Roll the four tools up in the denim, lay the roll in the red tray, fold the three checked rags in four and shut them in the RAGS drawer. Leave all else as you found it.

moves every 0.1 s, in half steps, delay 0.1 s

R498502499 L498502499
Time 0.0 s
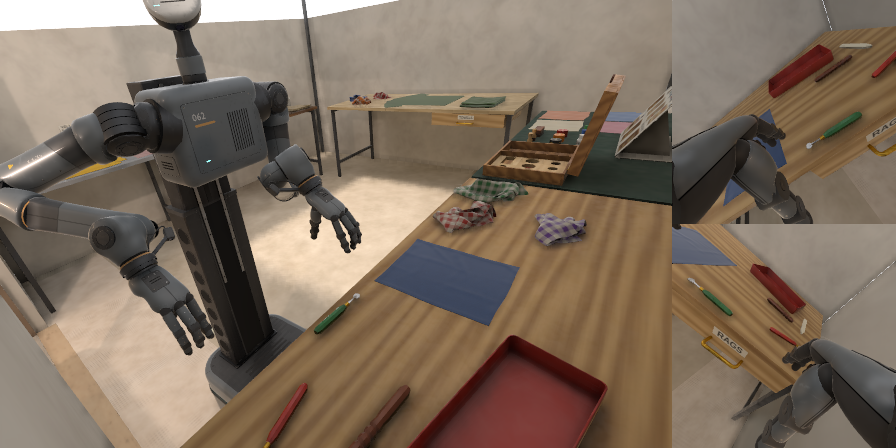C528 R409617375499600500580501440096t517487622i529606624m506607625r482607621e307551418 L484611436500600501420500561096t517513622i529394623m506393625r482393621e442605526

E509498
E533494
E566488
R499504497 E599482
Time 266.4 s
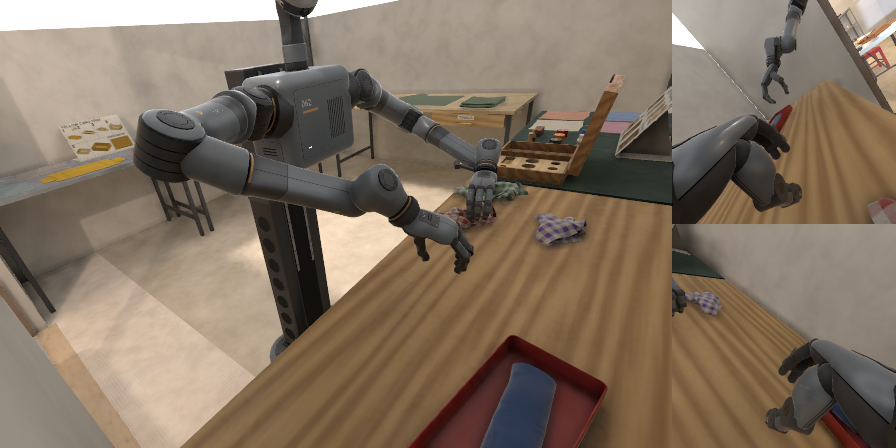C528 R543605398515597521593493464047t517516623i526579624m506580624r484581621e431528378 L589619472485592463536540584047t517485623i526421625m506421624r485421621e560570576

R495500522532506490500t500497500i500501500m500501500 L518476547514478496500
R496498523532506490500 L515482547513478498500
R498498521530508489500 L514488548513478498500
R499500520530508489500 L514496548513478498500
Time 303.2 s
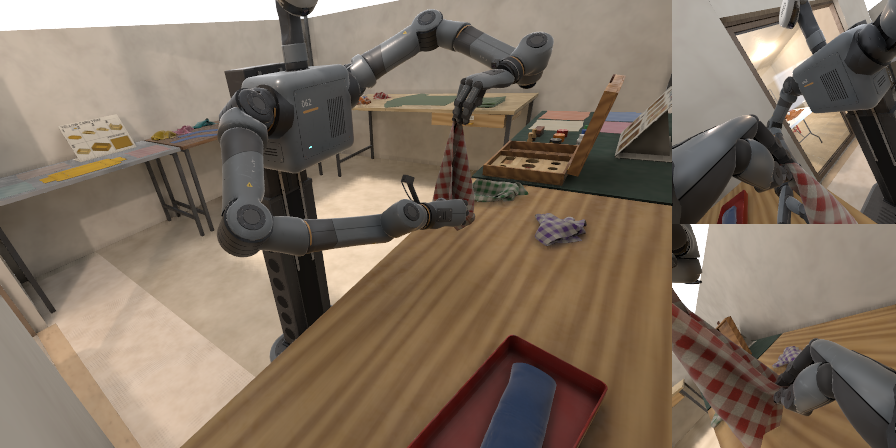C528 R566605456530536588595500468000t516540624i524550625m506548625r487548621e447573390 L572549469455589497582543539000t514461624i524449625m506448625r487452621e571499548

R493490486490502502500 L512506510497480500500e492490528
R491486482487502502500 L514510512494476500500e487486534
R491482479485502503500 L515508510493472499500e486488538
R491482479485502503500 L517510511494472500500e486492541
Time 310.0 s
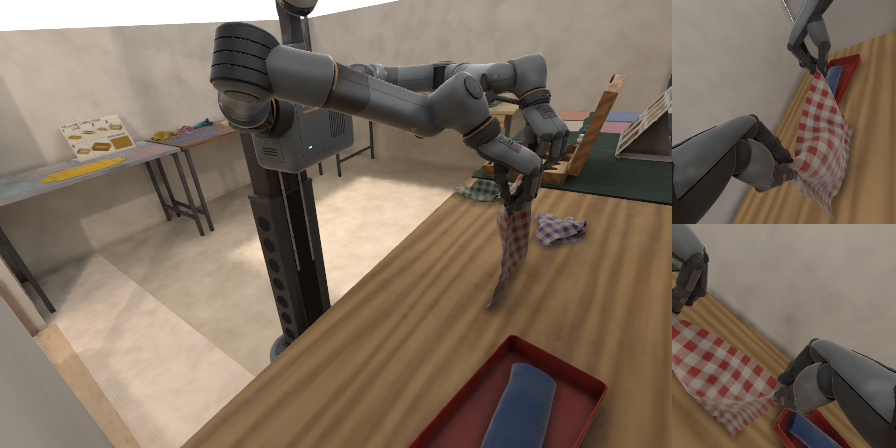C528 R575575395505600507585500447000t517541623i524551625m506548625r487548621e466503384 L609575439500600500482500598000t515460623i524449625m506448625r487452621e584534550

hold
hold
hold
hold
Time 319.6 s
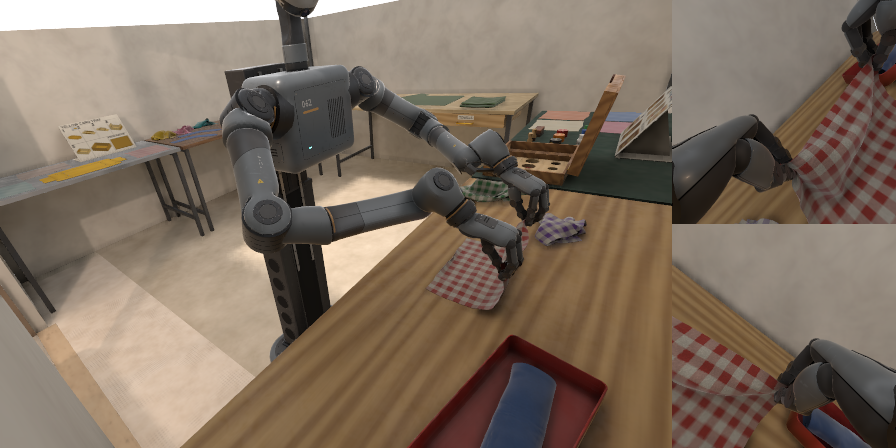C528 R575613393521597488577476441000t517541623i524551625m506548625r487548621e458573391 L612613442514597480445524580000t515460624i524448625m506448625r487452621e568572558

hold
hold
R499502502 L497502500
R493504505498500499500 L493504505498496499500
R487508510497500497500 L488506511497494497500
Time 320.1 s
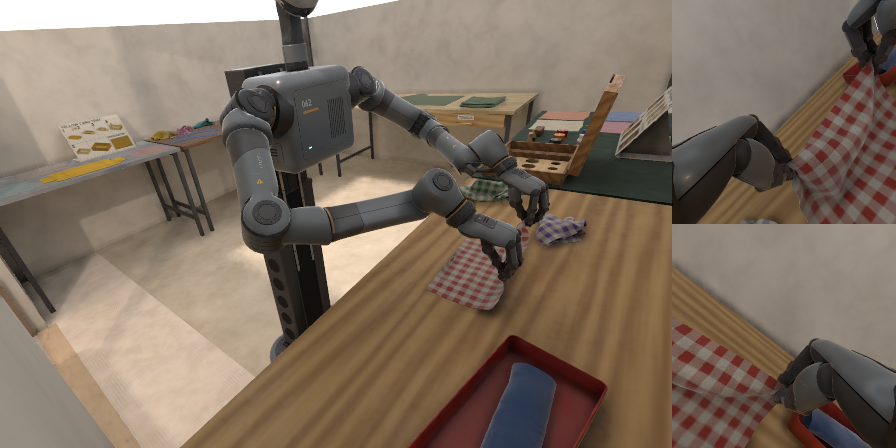C528 R575613393521597488577476441000t517541623i524551625m506548625r487548621e457573391 L612613442514597480445524580000t515460624i524448625m506448625r487452621e568572558

R480512517495500493500e480506502 L482510519493492496500
R473514522494500492500 L477514525491488495500
R472516524495500493500 L474516525494488495500
R473518522495500493500 L475518523494488495500
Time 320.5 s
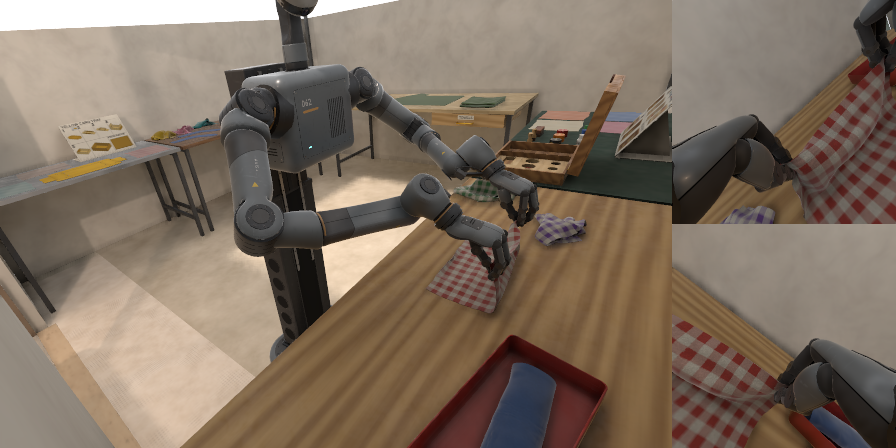C528 R571615396525596485576471442000t517541623i524551625m506548625r487548621e453574392 L609614446518596477441529575000t515460624i524448625m506449625r487452621e563577562

R475520521495500493500 L476520522494488495500
R475522521495500493500 L475522523495488493500
R476522522495500493500 L478520523495490493500
R476522522495500493500 L478522523494490495500
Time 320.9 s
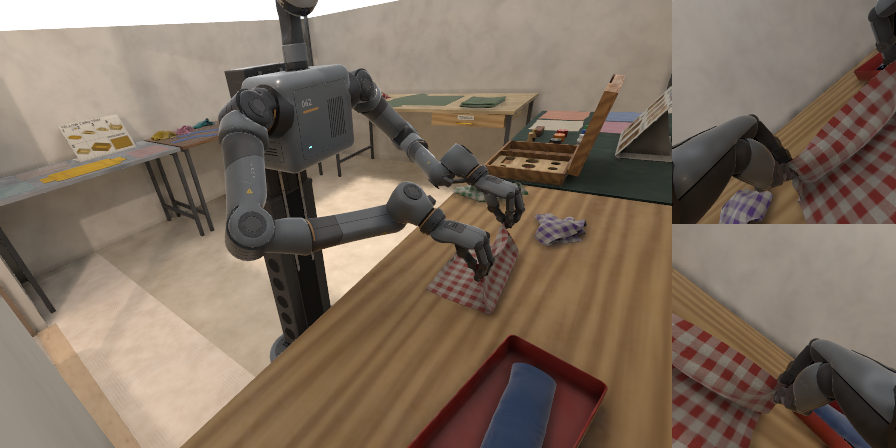C528 R565619401530593481575465444000t517541623i524551625m506548625r487548621e447578394 L603618451525593474435535567000t515460624i524448625m506449625r487452621e554583567

R476522522497500495500 L476524522494490495500
R478524520497500495500e481510507 L478526520495490496500
R479526519497500495500e484508507 L479526519497492495500
R477528518495500496500e483510511 L479526519495492493500
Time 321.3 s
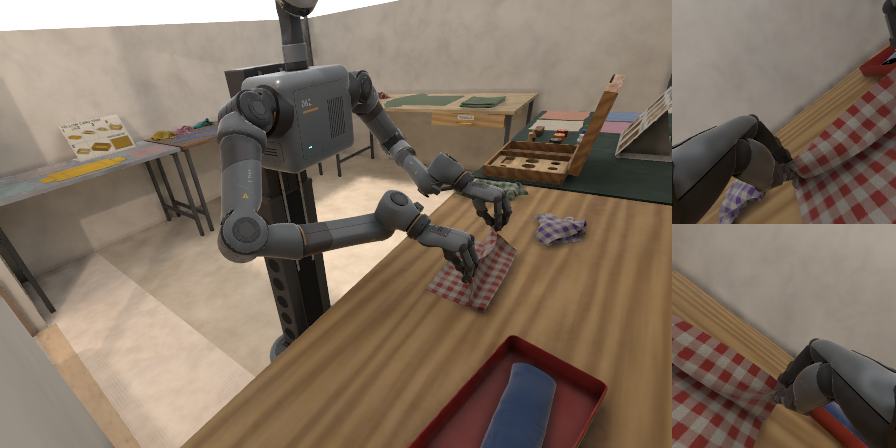C528 R560623406534591479573460445000t517541623i524551625m506548625r487548621e443581396 L598623456530592473432540561000t515460624i524448625m506449625r487452621e544589570

R477526518494500495500e481512513 L478526520494490495500e457516511
R478528520495500493500e483512511 L478526520495490496500e458514509
R478528520497500495500 L477526518497490495500e455516504
R479526519497500495500 L479528516497488495500
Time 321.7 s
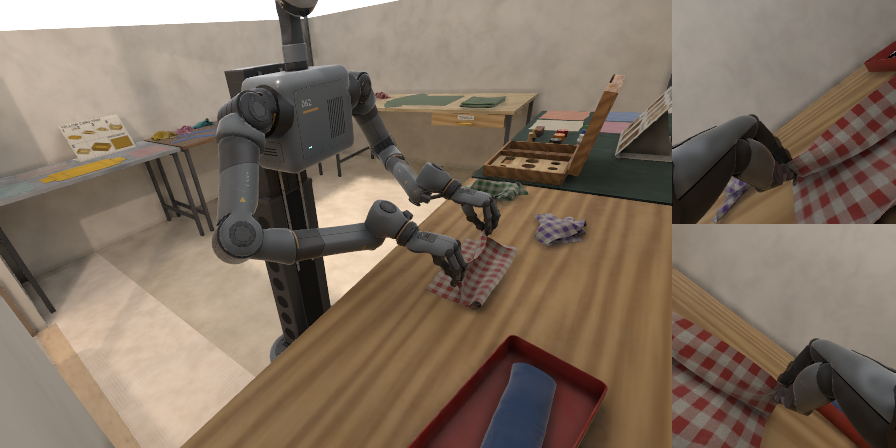C528 R556629410538589475571455446000t517541624i524551625m506548625r487548621e439583399 L593628460535589472430545555000t515460624i524448625m506449625r487452621e534592572

R480528517497500495500 L479530516497488495500
R480528517497500495500 L480528517497490495500
R483524514 L483522514497492497500
R488516511498500499500 L489518509498494499500
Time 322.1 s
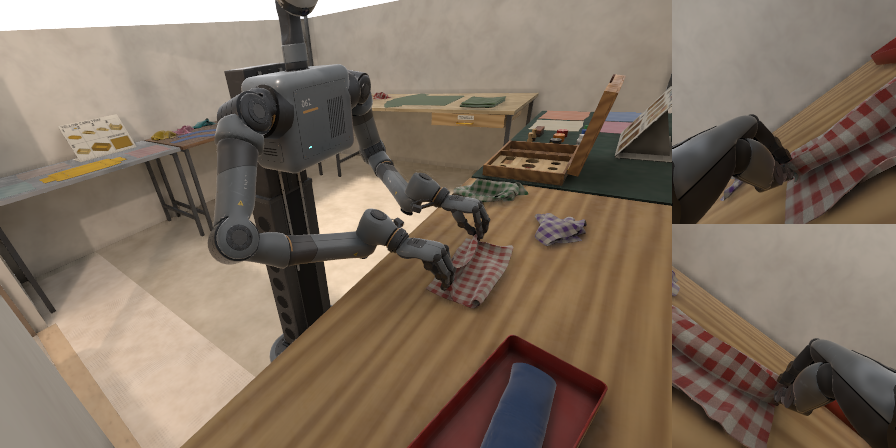C528 R551634414541587473569451447000t517541624i524551625m506548625r487548621e435586402 L589634464541587473427549548000t515460624i524448625m506449625r487452621e524596573

R496510505 L495510503
hold
R500502500
hold
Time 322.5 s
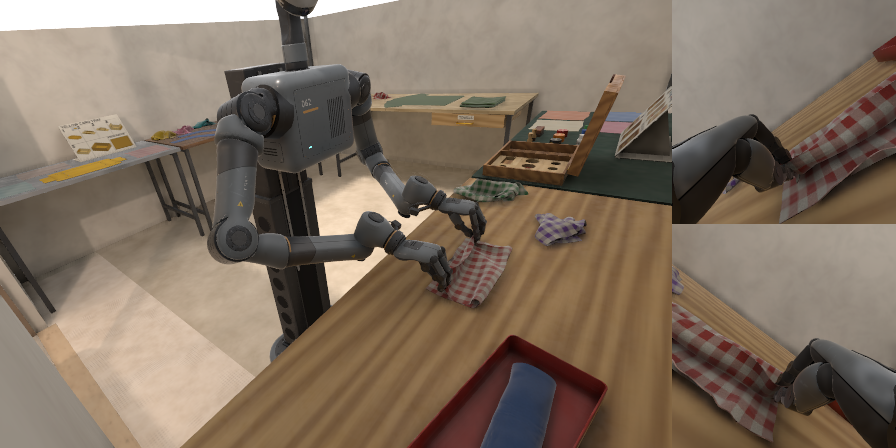C528 R550635415542587473569450448000t517541624i524551625m506548625r487548621e434586403 L588635464542587473427550546000t515460624i524448625m506449625r487452621e521596573

hold
hold
hold
hold
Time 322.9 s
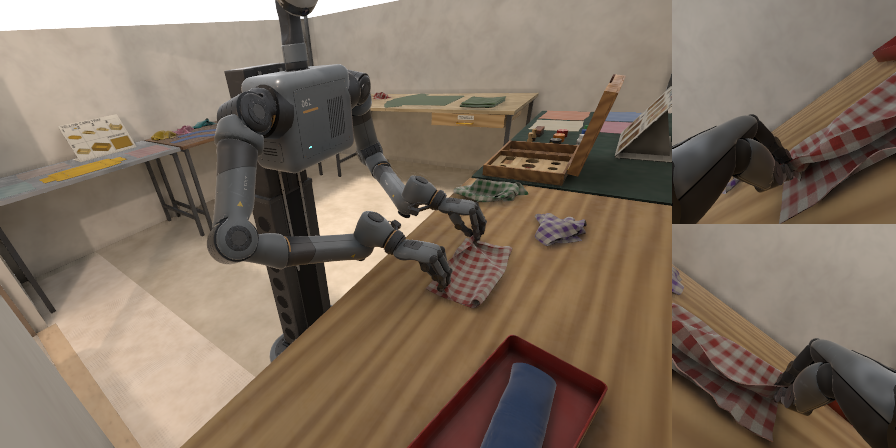C528 R550635415541587473569450448000t517541624i524551625m506548625r487548621e434586403 L588635464542587473427550547000t515460624i524449625m506449625r487452621e521596573

hold
hold
hold
hold
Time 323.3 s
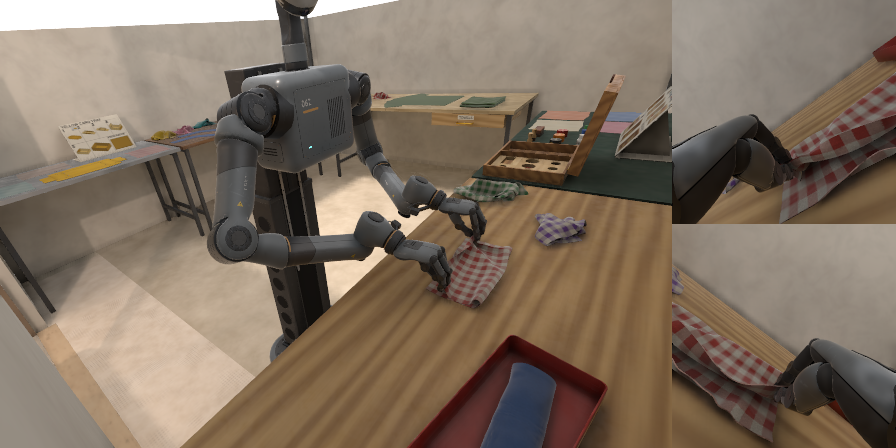C528 R550635415541587473569450448000t517541624i524551625m506548625r487548621e434586403 L588635464542587473427550547000t515460624i524449625m506449625r487452621e521596573

hold
hold
hold
hold
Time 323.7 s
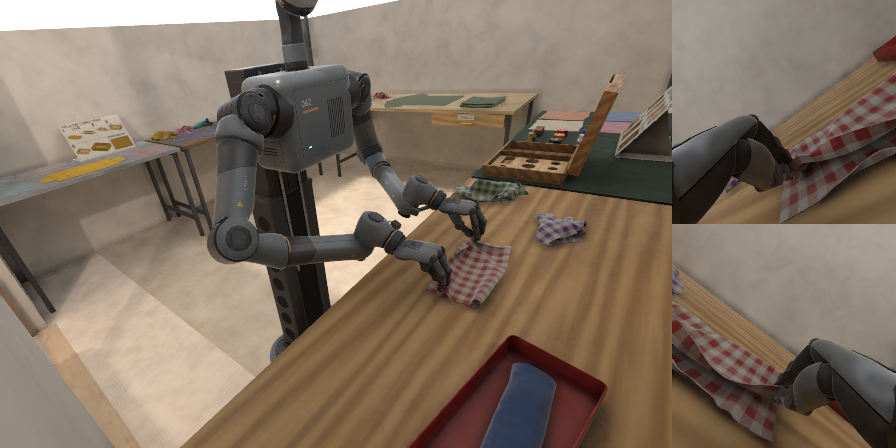C528 R550635415541587473569450448000t517541624i524551625m506548625r487548621e434586403 L588635464542587473427550547000t515460623i524449625m506449625r487452621e521596573

hold
hold
hold
hold
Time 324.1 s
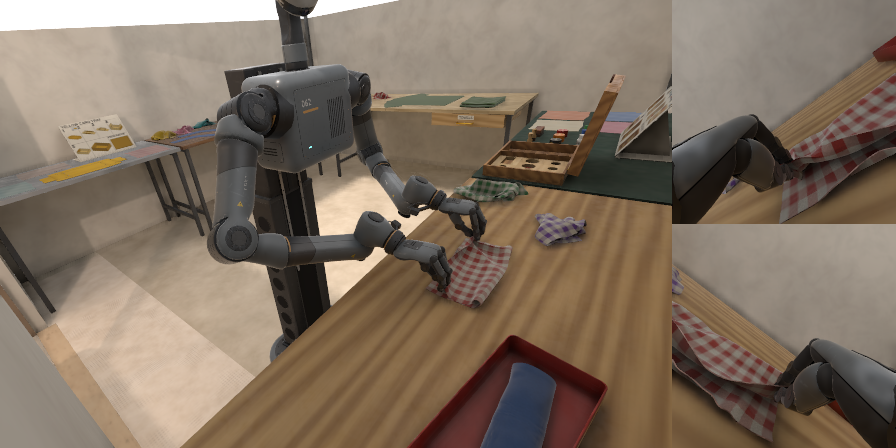C528 R550635415541587473569450448000t517541624i524551625m506548625r487548621e434586403 L588635464542587473427550547000t515460623i524449625m506449625r487452621e521596573

hold
hold
hold
hold
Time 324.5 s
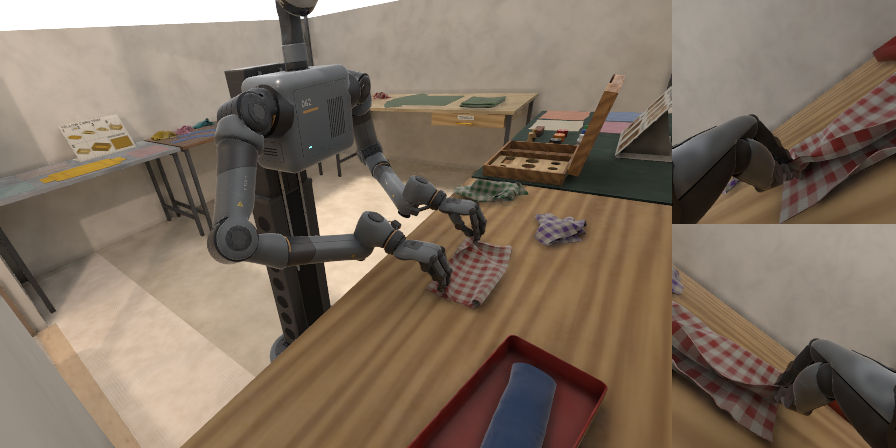C528 R550635415541587473569450448000t517541624i524551625m506548625r487548621e434586403 L588635464542587473427550547000t515460623i524449625m506449625r487452621e521596573

hold
hold
hold
hold
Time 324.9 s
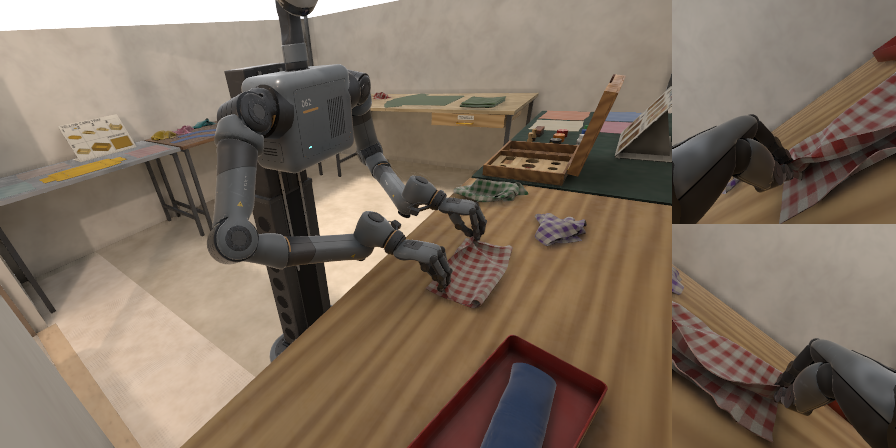C528 R550635415541587473569450448000t517541624i524551625m506548625r487548621e434586403 L588635464542587473427550547000t515460623i524449625m506449625r487452621e521596573

hold
hold
hold
hold
